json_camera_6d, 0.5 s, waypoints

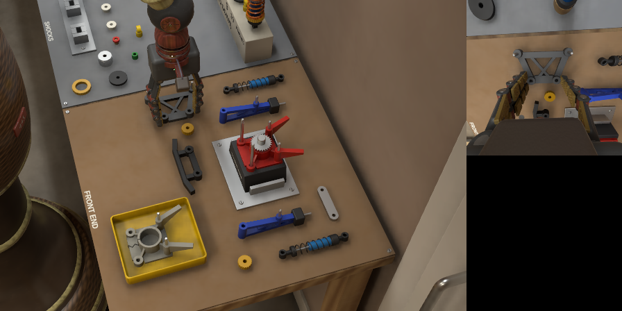R -116 -96 1489, -2 58 81, 95 -23 19, 69. Camera 1191, 2 -58 -82
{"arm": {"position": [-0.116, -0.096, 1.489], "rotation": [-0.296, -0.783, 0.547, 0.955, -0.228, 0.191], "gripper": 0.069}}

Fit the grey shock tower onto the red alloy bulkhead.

{"arm": {"position": [-0.063, -0.134, 1.384], "rotation": [0.287, -0.777, 0.561, 0.958, 0.247, -0.147], "gripper": 0.061}}
